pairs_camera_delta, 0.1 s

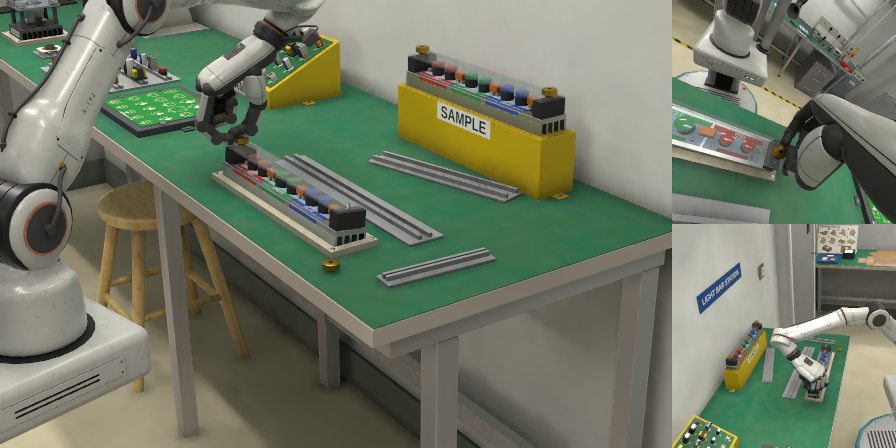R -184 -138 1927, 0 93 36, -94 12 -31, 0, tips 12 62 149, 27 75 153, 9 63 95, -14 59 83, -31 58 76. Base. Camera 688, -3 -92 -39

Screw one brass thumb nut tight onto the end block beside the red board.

position x=+3 y=+2 z=-2 rotation rx=+0.5 ry=+0.0 rz=+0.4 grip=+16 thumb thumb_x=+13 thumb_y=-24 thumb_z=+6 index index_x=-4 index_y=+20 index_z=+4 middle middle_x=+0 middle_y=-2 middle_z=+7 ring ring_x=+0 ring_y=-2 ring_z=+9 little little_x=+1 little_y=-2 little_z=+7 | base forward=+0 left=+0 turn_left=+0.0
